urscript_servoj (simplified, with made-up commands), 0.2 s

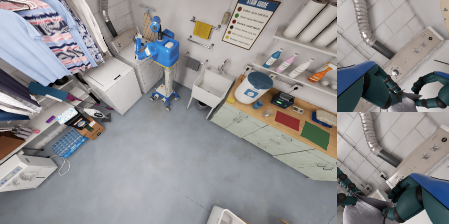R joints 10 12 -14 102 -131 22 -122, 627 -40 1132, 36 93 0, 93 -36 -1, 22, tips 15 28 124, 21 65 126, 4 65 125. L joints 48 12 -30 110 4 -98 42, 609 -12 1210, 30 -5 -95, -95 7 -30, 0, tips 13 -31 125, 22 -45 124, 3 -46 125. Torso joints 770. Base. Camera -995 1319 2350, 27 -40 -88, -82 -57 1
right: servoj([0.1809, 0.2105, -0.2410, 1.7807, -2.2850, 0.3817, -2.1266])
right: rq_move(195)
right: set_thumb([0.015, 0.028, 0.124])
right: set_index([0.021, 0.065, 0.126])
right: set_middle([0.004, 0.065, 0.125])
left: servoj([0.8346, 0.2114, -0.5207, 1.9185, 0.0651, -1.7034, 0.7368])
left: rq_move(255)
left: set_thumb([0.013, -0.031, 0.125])
left: set_index([0.022, -0.045, 0.124])
left: set_middle([0.003, -0.046, 0.125])
set_torso([0.770])
set_base([0.000, 0.000, 0.0000])

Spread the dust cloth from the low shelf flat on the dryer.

right: servoj([0.1859, 0.2087, -0.2438, 1.7792, -2.3008, 0.3823, -2.1130])
right: set_thumb([0.015, 0.027, 0.124])
right: set_index([0.021, 0.065, 0.125])
right: set_middle([0.004, 0.066, 0.125])
left: servoj([0.8363, 0.2113, -0.5199, 1.9185, 0.0659, -1.7055, 0.7362])
left: set_thumb([0.018, -0.055, 0.117])
left: set_index([0.019, -0.034, 0.119])
left: set_middle([0.004, -0.040, 0.122])
set_base([0.000, 0.000, -0.0001])
